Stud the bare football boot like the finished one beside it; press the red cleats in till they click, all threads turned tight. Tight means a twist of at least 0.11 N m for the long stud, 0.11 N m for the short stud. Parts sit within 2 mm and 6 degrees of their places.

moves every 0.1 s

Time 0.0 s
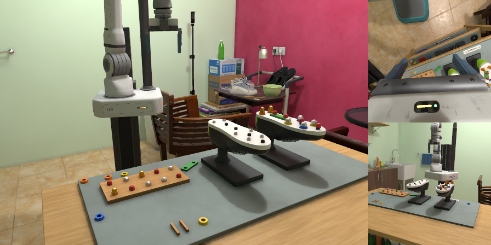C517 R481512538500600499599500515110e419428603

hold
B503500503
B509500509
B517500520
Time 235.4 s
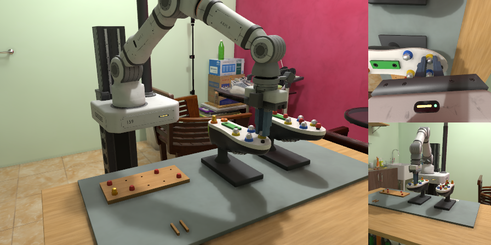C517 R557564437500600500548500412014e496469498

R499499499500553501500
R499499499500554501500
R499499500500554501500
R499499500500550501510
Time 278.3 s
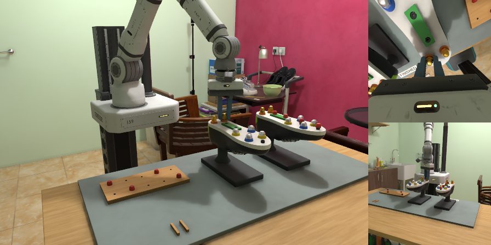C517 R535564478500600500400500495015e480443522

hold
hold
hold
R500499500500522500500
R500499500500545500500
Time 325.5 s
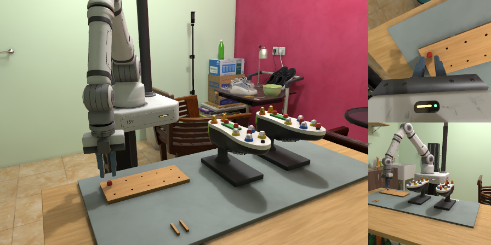C517 R445593433500600500598500522022e442456485

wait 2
R500500500
R500504500
R500512501
R500515500
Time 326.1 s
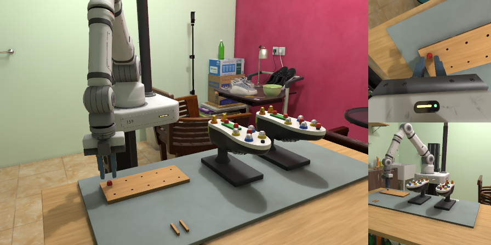C517 R445595433500600500598500522022e442458483

R500513500
R500510500
R500506500
R500503500
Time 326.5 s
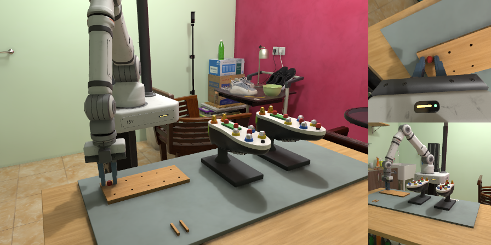C517 R445600433500600500598500522022e442461481

hold
hold
R500500500500500500478
hold
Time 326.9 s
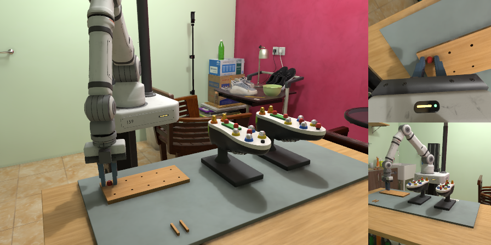C517 R445600433500600500598500522019e442461480

hold
hold
hold
hold
R500494500
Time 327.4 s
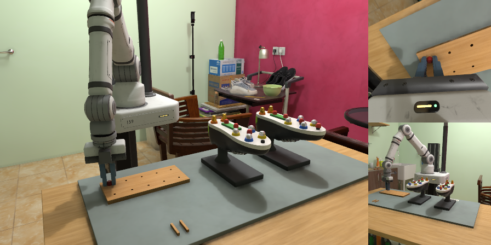C517 R445600433500600500598500522014e442461480

R501486500
R506476500
R514470499
R528470498500499500500
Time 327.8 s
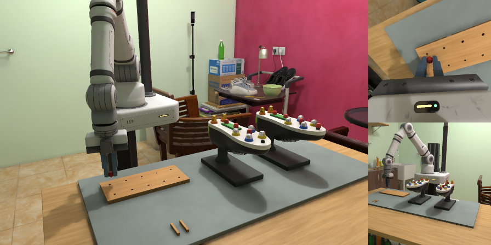C517 R448591433500600500598500522014e444455486

R541474496500498500500
R548478496500497500500
R550481496500496500500
R550481496500495499500
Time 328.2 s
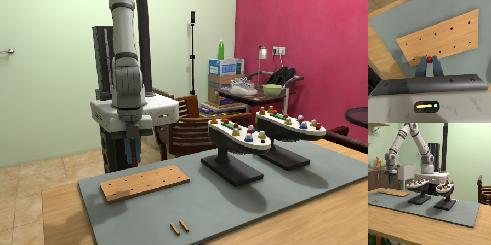C517 R467581432499600500596501526014e454452492

R550482496501495499500
R550482495500495500500
R550482495500495500500
R550482496500496499500
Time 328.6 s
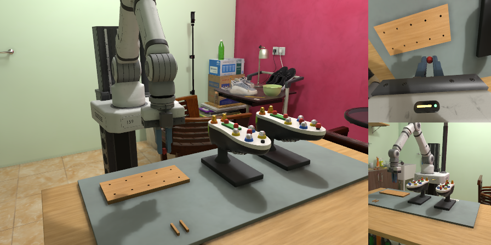C517 R490572430499600500594501534014e463452495

R550482496500496499500
R550482496500495500500
R550482496500495500500
R550482495500495499500
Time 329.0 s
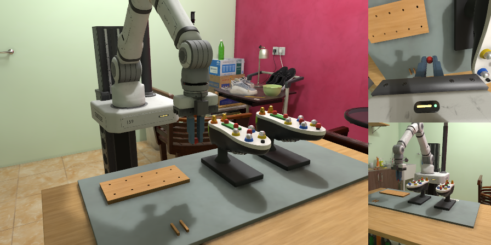C517 R512565429499600500592501540014e473454496

R550482495500496499500
R550482496500496500500
R550483496500495500500
R551484495500495499500
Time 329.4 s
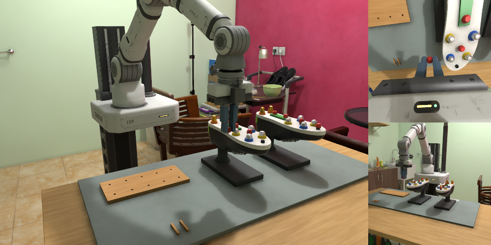C517 R534557428499600500589500546014e483460496

R550488495500495499500
R543500496500495500500
R533511497500496500500
R519515498500497499500
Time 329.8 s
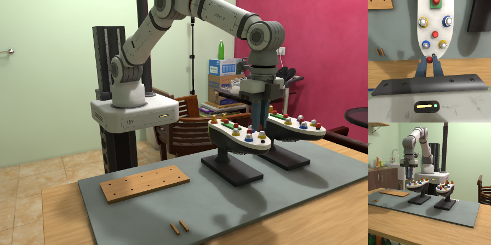C517 R553556427499600500585500552014e493471493

R507514499500498499500
R501509500
R500504501
R500501500
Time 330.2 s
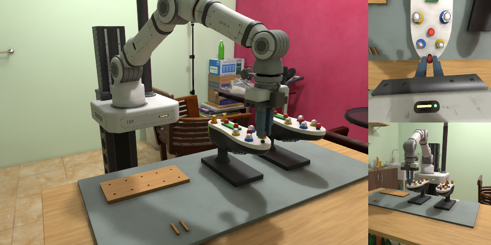C517 R555561426500600501584500554014e495474492

hold
R499500500
hold
hold
R500502501
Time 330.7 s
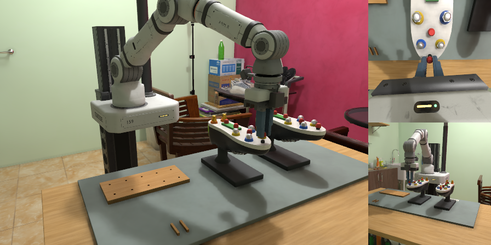C517 R554561426500600500584500554014e495474492

R500506501
R500507501
R500506500
R500506500
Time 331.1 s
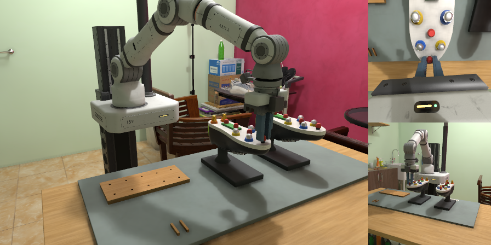C517 R555563427500600500584500554014e495475492

R500508500
R499511500
R499513500
R499513500
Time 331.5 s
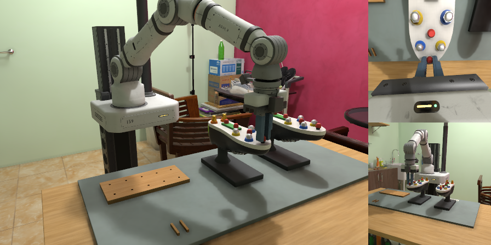C517 R555564427501600500584499554014e495475492

R500513500
hold
hold
R500508500
R499503500
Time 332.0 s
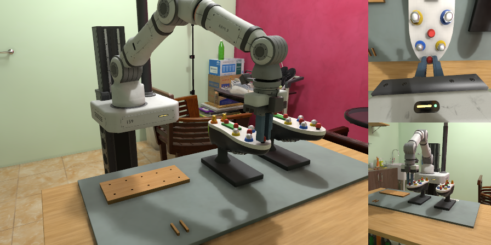C517 R555564427501600500584499554014e495475492

R499500500
R500498500
R500497500
hold
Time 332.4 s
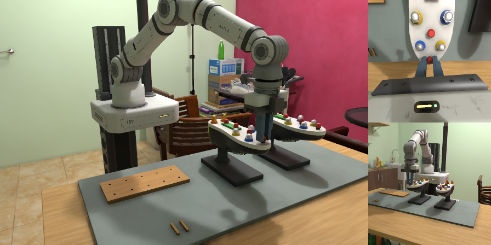C517 R555564427500600501584500554014e495475492

hold
R500497500499500500510
R500497500499500500508
hold
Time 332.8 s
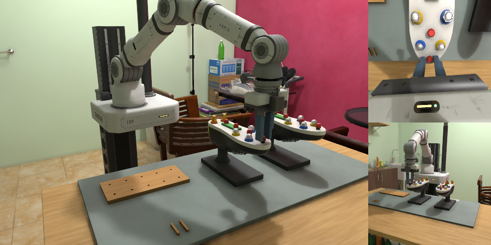C517 R555563427500600500584500554024e495474492

hold
hold
hold
hold
hold
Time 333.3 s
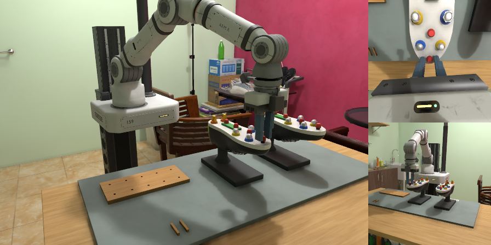C517 R555563427500600500584500554022e495474492

R499494500
R498486501
R492477505
R483473509500500500540
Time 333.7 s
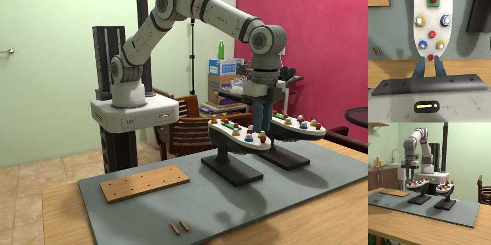C517 R552556428500600500584500554022e494471494

R470474515500501500540
R458480521501502500540
R453485524501502500540
R452489525500502500540
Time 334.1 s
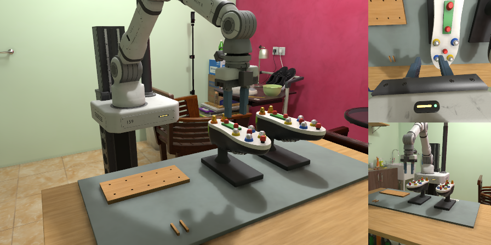C517 R534548436501600500586499552047e482455502

R452490525500502501537
R452490525500502501500
R452491525
R452491525501502500500
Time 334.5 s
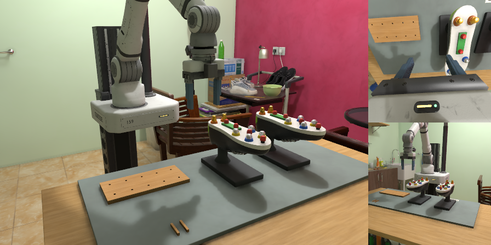C517 R513544447501600500587500550079e468442513

R452490524
R453491524500502501500
R458493522500502501500
R465495518
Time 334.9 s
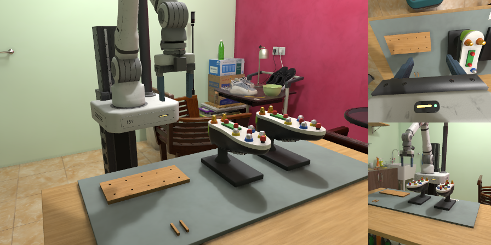C517 R493541456501600500588500547079e455434525

R476498512501501501500
R485501508500501501500
R493502504500501500500
R497502501
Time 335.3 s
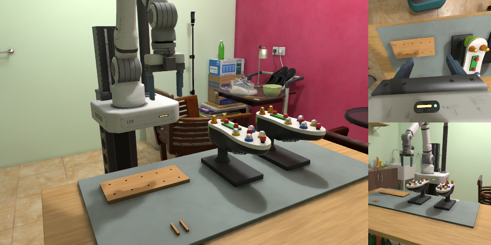C517 R487541459500600500589500546079e451432529

hold
hold
hold
hold
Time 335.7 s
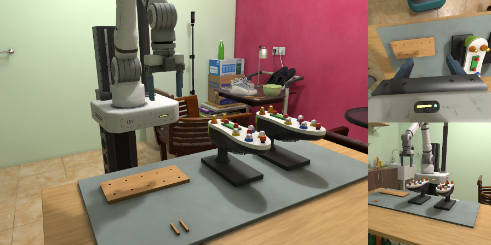C517 R487541459500600500589500546079e451432529

hold
hold
hold
hold
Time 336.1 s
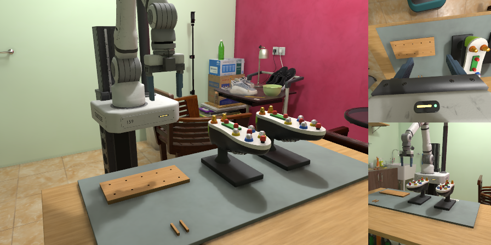C517 R487541459500600500589500546079e451432529

done
